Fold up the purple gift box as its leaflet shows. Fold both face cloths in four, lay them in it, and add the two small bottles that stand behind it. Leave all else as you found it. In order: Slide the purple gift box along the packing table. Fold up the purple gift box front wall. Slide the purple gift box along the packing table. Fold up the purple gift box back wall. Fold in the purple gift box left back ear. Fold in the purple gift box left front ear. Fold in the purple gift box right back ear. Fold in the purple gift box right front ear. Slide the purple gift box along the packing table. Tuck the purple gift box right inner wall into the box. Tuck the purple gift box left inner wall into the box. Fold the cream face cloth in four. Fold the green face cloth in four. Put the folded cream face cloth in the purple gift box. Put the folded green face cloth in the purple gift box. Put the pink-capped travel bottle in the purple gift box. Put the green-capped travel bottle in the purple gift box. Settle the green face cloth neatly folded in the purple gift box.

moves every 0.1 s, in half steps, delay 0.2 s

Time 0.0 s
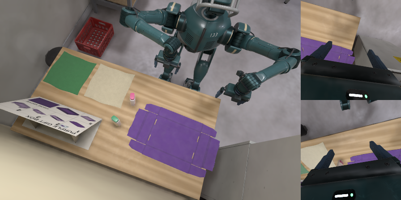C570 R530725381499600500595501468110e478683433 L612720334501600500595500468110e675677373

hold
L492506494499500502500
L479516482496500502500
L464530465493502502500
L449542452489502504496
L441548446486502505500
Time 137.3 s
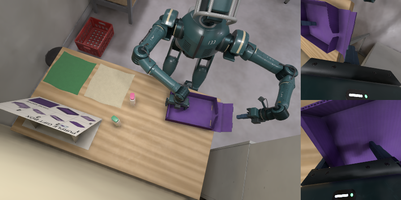C570 R550768339501600499598498478108e494704389 L640752319447584512582554482000e705718376

L498534499504500518500
L493534500504500518500
L487534500505500516500
L483532502504500515500
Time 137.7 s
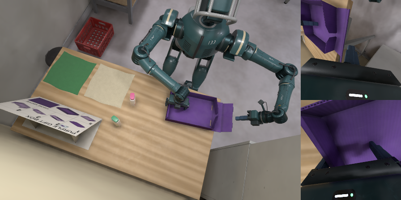C570 R550768339501600499598498478108e494704389 L640760319436575514574566483000e707720379

L478528503503500512500
L474526505501500508500
L468522506501500506500e498502496
L470512507e498498496
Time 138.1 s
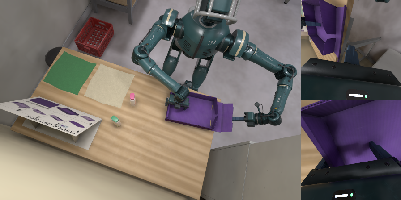C570 R550768339501600499598498478108e494704389 L637765320430569516568572485000e707721379

L474498505e496500495
L478488503e498498496
L483478502501500496500
R499518502 L487470500499500492500
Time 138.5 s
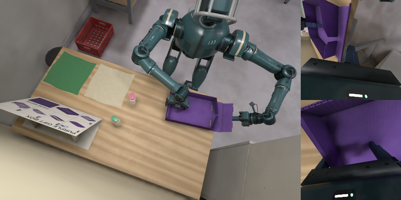C570 R550768339501600499598498478108e494704389 L631766321428568516566573485000e706722378

L489468502498500489500
L486468502495500486510
L483470502496500482500
L483472502496500479518
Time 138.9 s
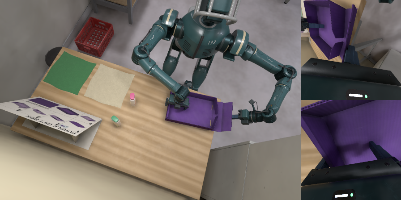C570 R550768339501600499598498478108e494704389 L628760322433573515571569484000e706721376

L483472502496500479500
L480474503496500479509
L476476505496500479500
L475480504496500482509
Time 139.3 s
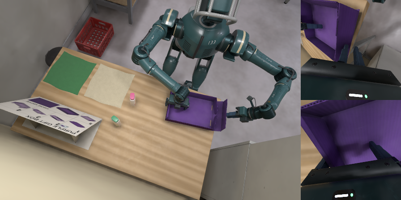C570 R550768339501600499598499478108e494704389 L625754322445583512581556482022e703719373

L478484503497500488500
L480488503499500492504
L485490504499500494500
L489494502
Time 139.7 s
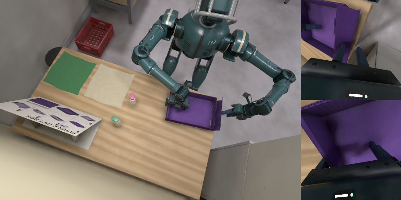C570 R550768339501600499598499478108e494704389 L620750323456589509587545481038e699718368

hold
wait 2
L496502499
L490500500501500498504
L483500502500500497500
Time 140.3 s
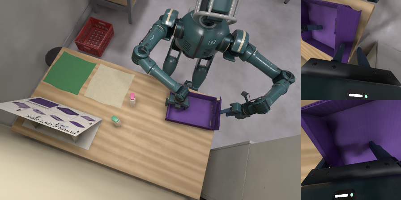C570 R550768339501600499598498478108e494704389 L618749324457590509588544481038e697717366

L480500503
L478500503
L475500504
L475502504
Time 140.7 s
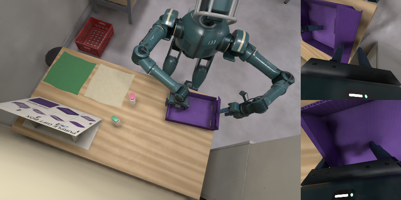C570 R550768339501600499598498478108e494704389 L616749324458590509588543481042e696717364

L476504505500500500503
L478508503
L480510503
L482514501e492494491
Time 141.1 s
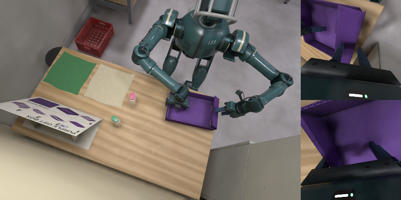C570 R550768339501600499598498478108e494704389 L610749326458591509588542480044e693718361

L483518502e492498494
L486520502
L489524502501500498500
L492524501499500494500
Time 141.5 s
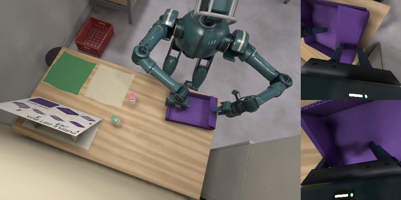C570 R550768339501600499598498478108e494704389 L607751326458591509588542480045e692717360

L496522499497500490500
L498518499498500489500
L501514498500500490500
hold
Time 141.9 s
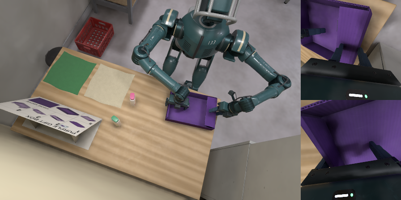C570 R550768339501600499598498478108e494704389 L605755327461592508590540480045e690718359

hold
hold
L500508497499500494500
L498512499497500490497
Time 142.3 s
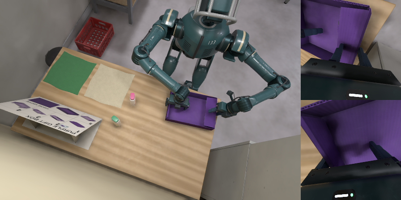C570 R550768339501600499598498478108e494704389 L605756327465593508591536480045e689718358

L498514499498500486500
L501518498498500483496
L501520498497500480500
L500520500496500482497
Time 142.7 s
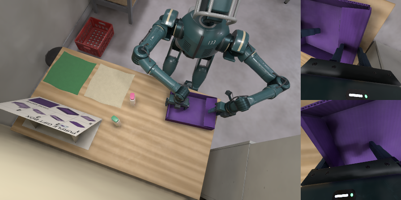C570 R550768339501600499598498478108e494704389 L605757327471596506593529480040e686718356

L501520498496500482500
L501522498497502480494
L501524498497500480500
L501524498496500482495
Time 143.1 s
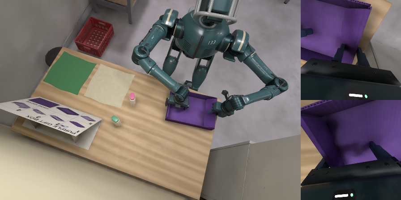C570 R550768339501600499598498478108e494704389 L605759327482598503596518479037e683717354

L501524498498500483500
L501520498498500486500
L501518498500500490497
L501514498500500493500
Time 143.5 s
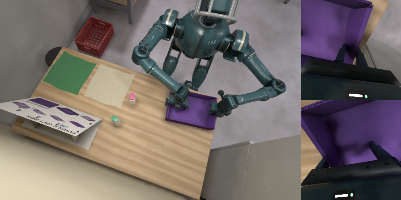C570 R550768339501600499598498478108e494704389 L606762326496600500598504479029e678716351

hold
hold
hold
hold
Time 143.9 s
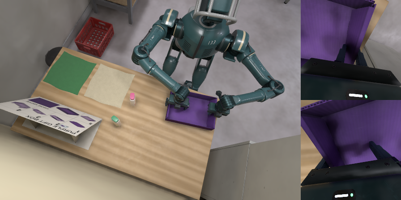C570 R550768339501600499598498478108e494704389 L606764326502600500598498479027e676716350

hold
L500502497
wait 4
L501504498500500500490
L504506498500500500490
L502506497502500501490
L504506498500500503490
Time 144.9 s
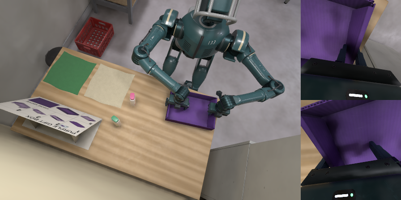C570 R550768339501600499598498478108e494704389 L607764326501600500598499479024e677716350

L504506498500500503490
L502506497502500501490
L502506497502500501490
L502508497502500501490
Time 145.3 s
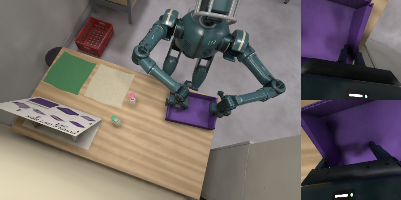C570 R550768339501600499598498478108e494704389 L607763326497600501598503479019e679717351

L501508498500500500491
L501508498500500500492
L501508498501500498492
L500508497501500498492
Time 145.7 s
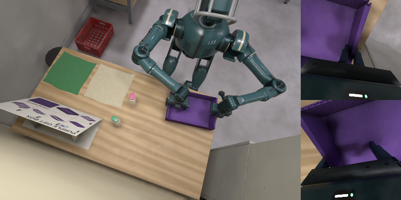C570 R550768339501600499598498478108e494704389 L608763326495600501598505479016e680717352

hold
hold
L498508499
hold
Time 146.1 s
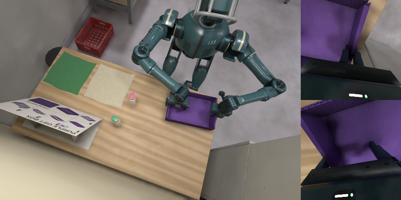C570 R550768339501600499598498478108e494704389 L608763326495600501598505479014e680717352

hold
L498506499501500498510
L498504499500500497506
L500502497498500496500
L498502499499500494500
L498508499499500494500
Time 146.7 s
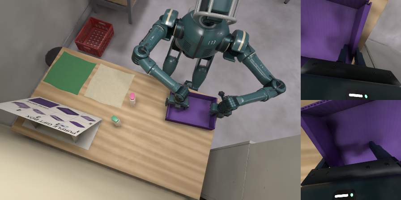C570 R550768339501600499598498478108e494704389 L608764326496600501598504479020e680717351

L498512499499500494500
L500514500499500494500
L500512500499500494500
L498510499
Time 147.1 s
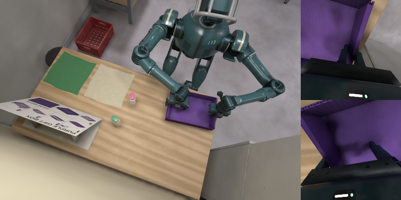C570 R550768339501600499598498478108e494704389 L607765326500600500598500479020e678717351

L498506499501500498480
L498504499502500501500
L501504498
R502518501 L497504500500500503500
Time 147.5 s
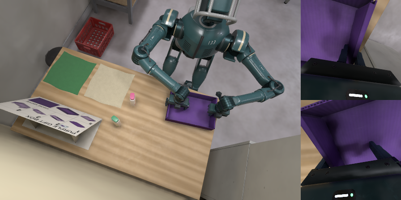C570 R550768339501600499598499478108e494704389 L608766326502600500598498479016e678717350

L497502500500500503500
L497502500502500504500
L497502500501500506500
L498502499502500507500
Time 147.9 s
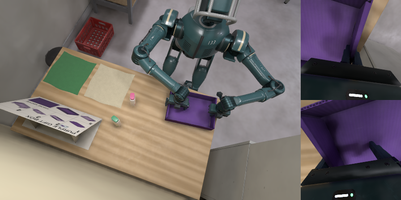C570 R550768339501600499598499478108e494704389 L608766326501600500598499479008e678717351

L498502499501500508500
hold
hold
hold
hold
